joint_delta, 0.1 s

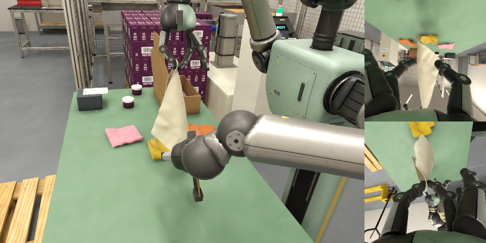R joints 153 -2 -130 73 -62 71 -4, 524 12 381, 4 11 -99, -98 20 -1, 0, tips 0 -4 145, 23 78 145, 0 8 149, -23 78 145. L joints 108 59 -106 98 -46 52 -35, 532 155 181, -12 -81 -57, 99 -13 -1, 39, tips 0 30 145, 23 -103 129, 0 -28 146, -23 -103 129. Torso joints 654. Base. Camera 708 689 587, -26 -84 -48, -96 27 4

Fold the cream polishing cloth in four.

R506497485504533517442500t500527482i500500500m500455467r500500500 L504487493486492519481501t500500500i500500500m500499500r500500500 B500500500
